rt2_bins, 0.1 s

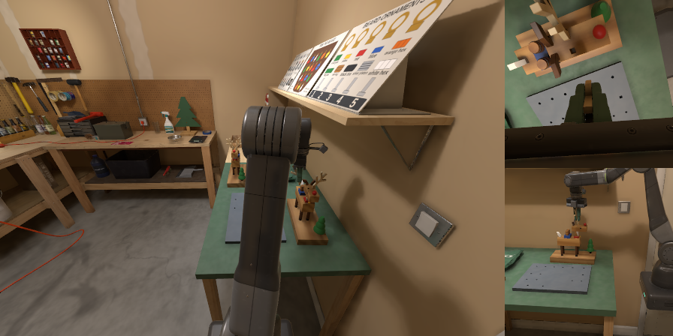R 552 -221 304, -1 -10 -100, -96 28 -2, 8. Base. Camera -78 -2 693, 88 -2 -47, -2 -100 0

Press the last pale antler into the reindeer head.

0 130 117 126 126 131 146 255 128 128 128
